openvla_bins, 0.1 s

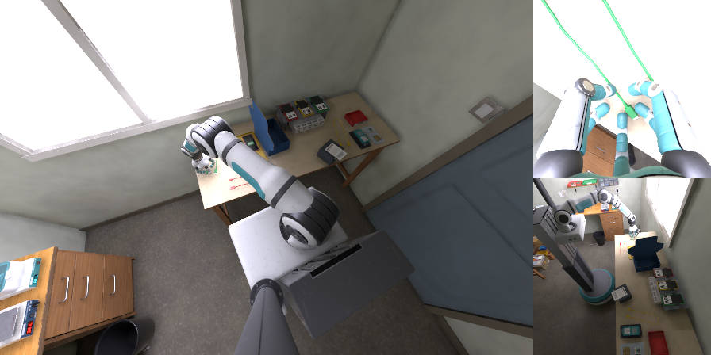R -376 -62 1110, -1 34 94, 8 94 -33, 41, tips 0 -28 146, 27 -9 146, 17 23 146, -17 23 146, -27 -9 146. Base. Camera 1824, 0 -46 -89

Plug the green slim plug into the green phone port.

128 128 128 128 128 128 38 128 131 128 126 129 128 126 126 128 130 126 128 130 128 128 128 128 128
